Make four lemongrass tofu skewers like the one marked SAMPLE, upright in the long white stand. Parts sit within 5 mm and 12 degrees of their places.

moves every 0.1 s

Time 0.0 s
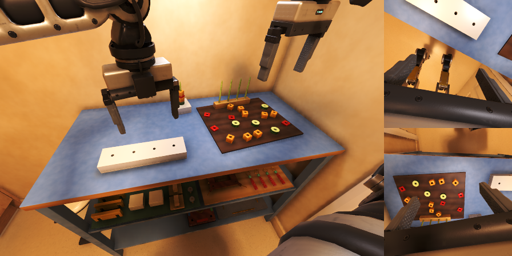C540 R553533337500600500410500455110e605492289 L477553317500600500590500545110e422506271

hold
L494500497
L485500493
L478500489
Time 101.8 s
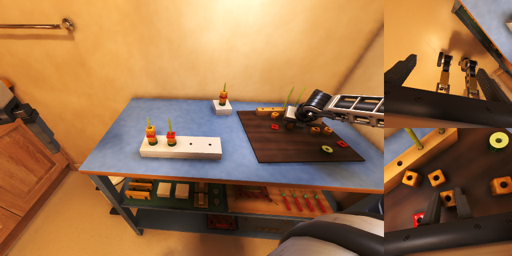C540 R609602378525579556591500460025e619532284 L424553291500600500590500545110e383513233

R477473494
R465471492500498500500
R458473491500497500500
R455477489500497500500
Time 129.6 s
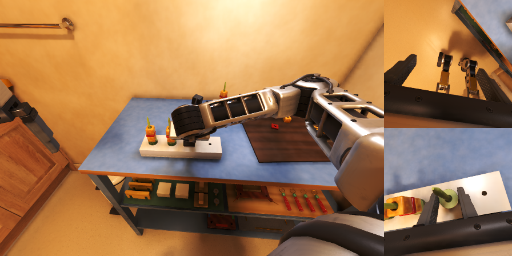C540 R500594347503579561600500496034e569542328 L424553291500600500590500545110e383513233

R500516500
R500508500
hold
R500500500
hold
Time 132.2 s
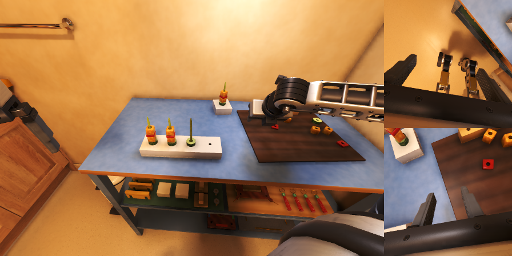C540 R564584362507579560599500488046e618530287 L424553291500600500590500545110e383513233

R547499523501504500500e508501484
R546499523500503500500
R546499525500503500500
R546499526500503500500
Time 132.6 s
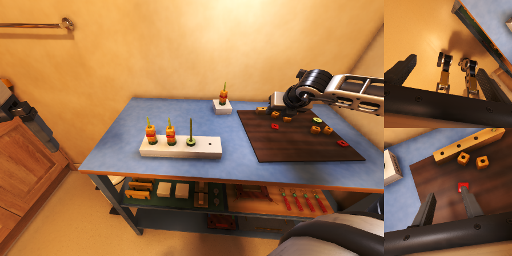C540 R585583373510579560599500483046e620530282 L424552291500600500590500545110e383512233

R545502526500503500500
R544507526500503499500
R539515525
R533522522501502500500
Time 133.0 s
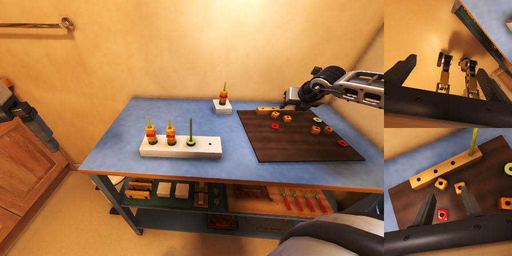C540 R604587385513579560598500479046e619530285 L424552291500600500590500545110e383512233

R521524515
R509522507
R502513502
R500505500
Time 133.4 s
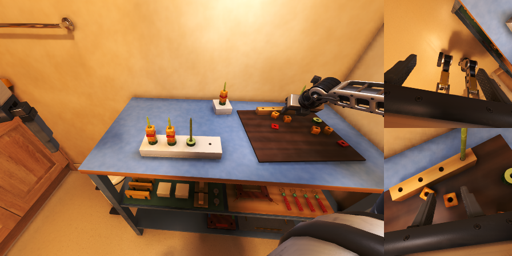C540 R610595389513579560598500478046e617531288 L424552291500600500590500545110e383513233

hold
hold
hold
hold
R500507500500497500487
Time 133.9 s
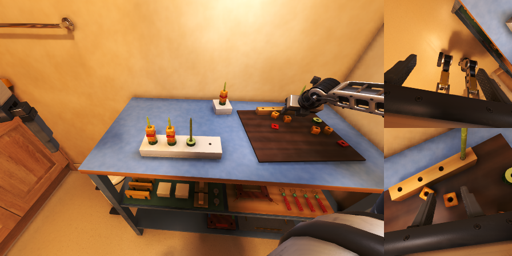C540 R610596389513579560598500478046e617531288 L424552291500600500590500545110e383512233

R500515500500494500500
R500518501
R501516500
R500509500500499500500
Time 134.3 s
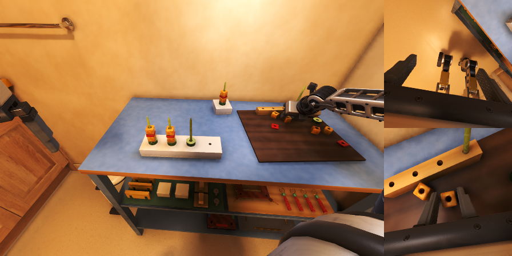C540 R610602389510579561599500483033e617532290 L424552291500600500590500545110e383512233

hold
hold
R500500500499500500497
hold
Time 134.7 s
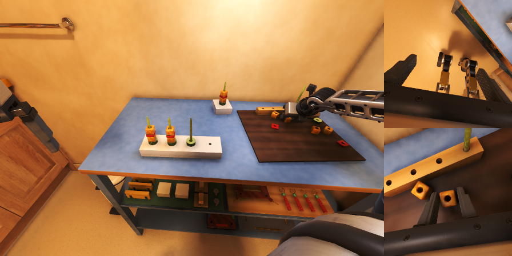C540 R610603389510579560599500484030e616532290 L424552291500600500590500545110e383512233

R500500500500500500497
hold
R500500500500500500497
R500500500
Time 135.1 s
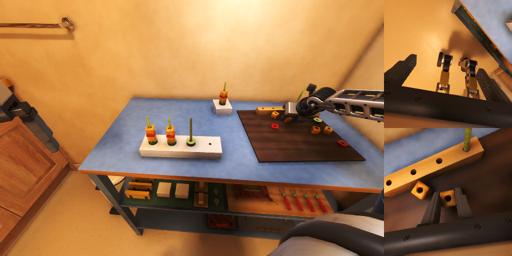C540 R610603389510579560599500484025e616532290 L424552291500600500590500545110e383512233

R499498500
R496489499
R491478497501500500500
R479472492
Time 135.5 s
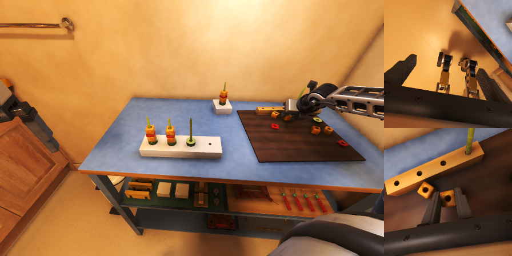C540 R608598389510579561599500484025e617531288 L424552291500600500590500545110e383512233

R468470488
R461472485500499500500
R458475483
R455479483500498500500
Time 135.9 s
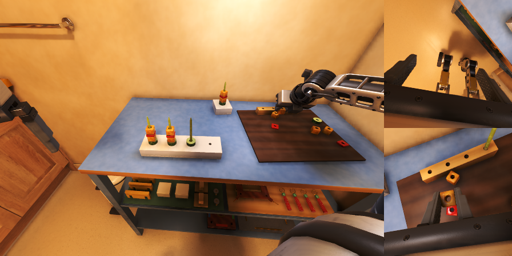C540 R591586382509579561599500485025e619530285 L424552291500600500590500545110e383512233

R454482483
R453484483499498500500
R453485483499498500500
R453485483500498500500
